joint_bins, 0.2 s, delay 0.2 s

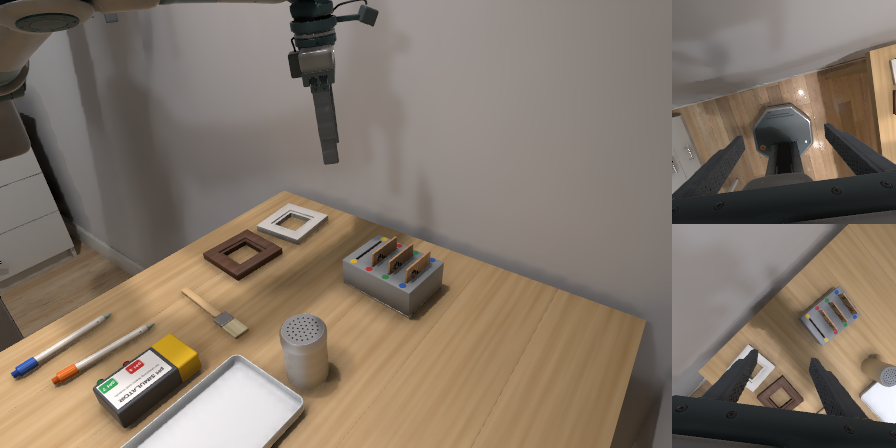R joints 3 111 -10 91 106 -81 44, 440 -711 211, 4 -8 -100, -72 -69 3, 83. L joints 146 9 -100 107 144 -77 87, 357 -63 391, 0 0 -100, 0 -100 0, 128. Torso joints 633. Camera -61 -1229 507, 59 61 -53, 70 -72 -5

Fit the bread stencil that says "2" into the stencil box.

118 123 129 111 124 133 143 165 128 128 128 128 128 128 128 255 128
